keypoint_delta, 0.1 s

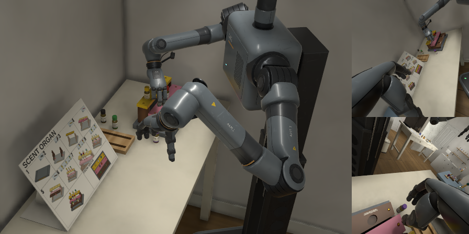R -21 1129 1656, 0 100 1, 22 1 -98, 34, tips 16 21 124, 26 72 125, 6 72 125, -13 40 66. L -9 854 1025, -1 100 0, 53 1 -85, 96, tips 17 13 122, 29 -106 123, 6 -107 125, -18 -107 121. Base. Camera 1308, 2 59 81, 100 -4 0

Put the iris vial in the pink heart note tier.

R492527455485501497513500498t500499500i500500500m500500500r500500501 L500500500 B500500500
